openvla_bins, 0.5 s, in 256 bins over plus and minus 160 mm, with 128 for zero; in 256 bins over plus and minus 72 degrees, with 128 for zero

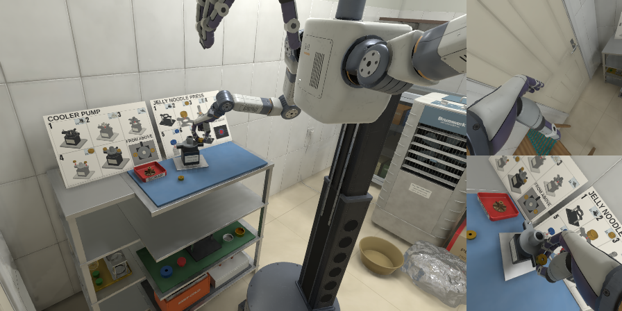R -149 -78 1281, -6 88 47, -93 -22 30, 21, tips 15 29 124, 23 66 125, 6 65 124, -10 40 65, -21 39 59. L 24 -150 349, -6 88 47, 97 -5 22, 96, tips 15 12 123, 21 -106 124, 4 -106 125, -13 -107 122, -28 -104 102. Camera 676, 6 -88 -47

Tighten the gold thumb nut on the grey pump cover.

128 129 128 126 157 144 7 129 135 125 127 124 126 127 124 127 128 128 124 128 129 125 128 128 128 128 128 128 255 128 128 128 128 128 128 128 128 128 128 128 128 128 128 128
